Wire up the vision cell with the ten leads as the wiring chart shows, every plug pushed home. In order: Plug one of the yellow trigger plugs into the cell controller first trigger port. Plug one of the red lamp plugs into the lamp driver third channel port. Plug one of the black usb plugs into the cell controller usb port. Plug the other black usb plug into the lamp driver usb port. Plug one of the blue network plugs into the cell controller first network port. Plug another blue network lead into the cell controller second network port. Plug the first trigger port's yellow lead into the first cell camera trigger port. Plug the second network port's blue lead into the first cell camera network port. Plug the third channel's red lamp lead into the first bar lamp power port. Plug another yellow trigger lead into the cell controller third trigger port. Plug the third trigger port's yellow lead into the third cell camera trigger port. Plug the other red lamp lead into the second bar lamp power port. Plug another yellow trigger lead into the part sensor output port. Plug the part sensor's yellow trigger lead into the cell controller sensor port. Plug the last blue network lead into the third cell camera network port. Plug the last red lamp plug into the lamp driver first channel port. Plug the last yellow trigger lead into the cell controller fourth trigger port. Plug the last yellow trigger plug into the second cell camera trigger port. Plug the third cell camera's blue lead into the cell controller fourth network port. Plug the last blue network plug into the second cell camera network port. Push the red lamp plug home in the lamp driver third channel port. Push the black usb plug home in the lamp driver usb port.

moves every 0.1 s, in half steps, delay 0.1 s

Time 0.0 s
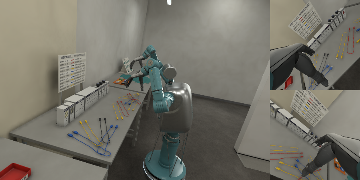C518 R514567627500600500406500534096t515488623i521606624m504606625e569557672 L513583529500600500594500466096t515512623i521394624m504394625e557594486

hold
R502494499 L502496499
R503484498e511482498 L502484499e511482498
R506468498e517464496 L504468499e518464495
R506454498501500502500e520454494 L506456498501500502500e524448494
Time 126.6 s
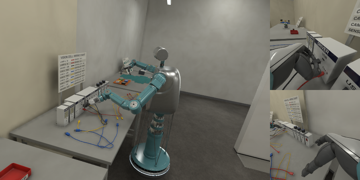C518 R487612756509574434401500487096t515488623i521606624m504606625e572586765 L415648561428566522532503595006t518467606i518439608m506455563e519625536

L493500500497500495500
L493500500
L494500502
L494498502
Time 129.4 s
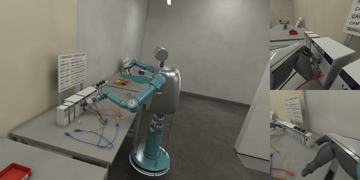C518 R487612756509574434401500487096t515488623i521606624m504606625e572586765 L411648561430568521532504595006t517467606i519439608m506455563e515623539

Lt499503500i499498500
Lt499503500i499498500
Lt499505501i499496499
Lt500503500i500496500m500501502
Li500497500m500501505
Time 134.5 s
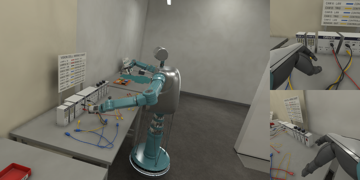C518 R487612756509574434401500487096t515488623i521606624m504606625e572586765 L444646530489574567599501516015t515474624i515432625m506457574e540587503

L547514505500516500500
L547514503501516497500
L547516503499516498500e535534499
L548522504499520498500e533542502
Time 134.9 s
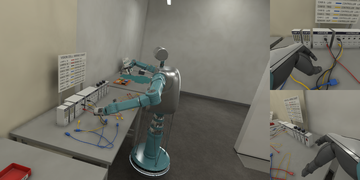C518 R487612756509574434401500487096t515488623i521606624m504606625e572586765 L453648531496574567600501505015t515474624i515432626m506456574e546587501

L544526509499520498500e521532503
L528530513e508516502
L510526512500504500500
L502514506
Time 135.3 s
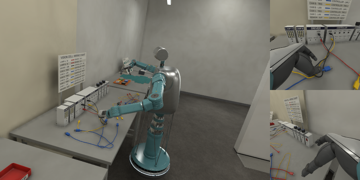C518 R487612756509574434401500487096t515488623i521606624m504606625e572586765 L463654532505574567600500492015t515474624i515432626m506456574e551594502

hold
L500500500
hold
hold
L502504511t500499500i500501500
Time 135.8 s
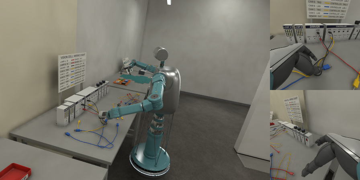C518 R487612756509574434401500487096t515488623i521606624m504606625e572586765 L463656533506574567600500492015t515474624i515432626m506456574e550595502

L504508524
L506510534
L506512539
L508522538
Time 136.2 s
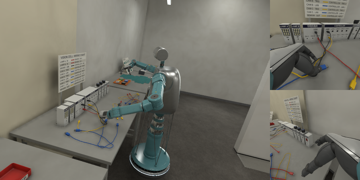C518 R487612756509574434401500487096t515488623i521606624m504606625e572586765 L464658539506574567600500492014t515473624i515433626m506457574e551595502

L505530530
L503532519
L501530509
L499522503
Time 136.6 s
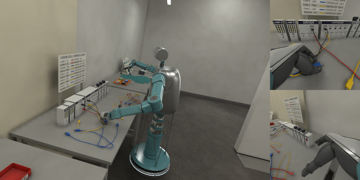C518 R487612756509574434401500487096t515488623i521606624m504606625e572586765 L465664544506574567600500492014t515473624i515433626m506457574e551598503

L500516500e495508503
L500508500
hold
hold
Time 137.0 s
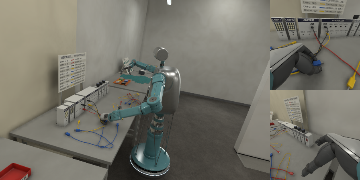C518 R487612756509574434401500487096t515488623i521606624m504606625e572586765 L465666544506574567600500492014t516473624i515433626m506457574e550600504

Lt499498500i499502500
Lt500494499i501506499
Lt500489497i501511497m500500497
Lt500488497i501512497
Lt499503501i499497501m500500501
L497500499t500497499i500503499m500500501
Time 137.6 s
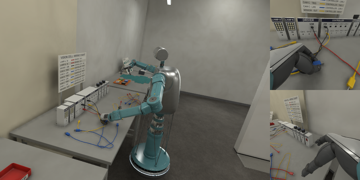C518 R487612756509574434401500487096t515488623i521606624m504606625e572586765 L465666545506574567600500492005t516467623i516439624m506456572e550600504

Lt501489497i502511496m500500499
Lt501485495i502515495m500500497
Lt500494499i501507499m500500497
Lt500491498i501509498m500500497
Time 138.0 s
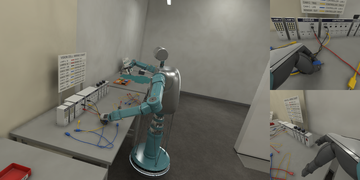C518 R487612756509574434401500487096t515488623i521606624m504606625e572586765 L465666544506574567600500492004t516467623i516440624m506456571e550600504

Lm500500497
Lt501485495i503515495m500500497
Lt501481493i503518493m500500497
Lt502480492i504519492m500500497
